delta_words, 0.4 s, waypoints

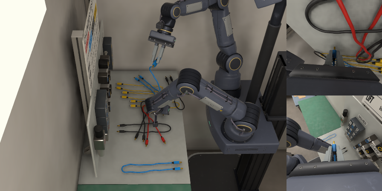R 59 999 1225, -29 77 -58, -92 -6 38, 13. L 113 1436 1313, 28 80 53, -95 14 29, 12. Base. Camera 1466, 0 71 71, 100 0 0

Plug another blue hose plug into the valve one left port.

R left 20 down 90 away 22 tipaway 5 cw 21 tipright 1 close 13 L left 43 up 63 near 85 tipnear 10 cw 17 tipleft 16 close 12 B500500500
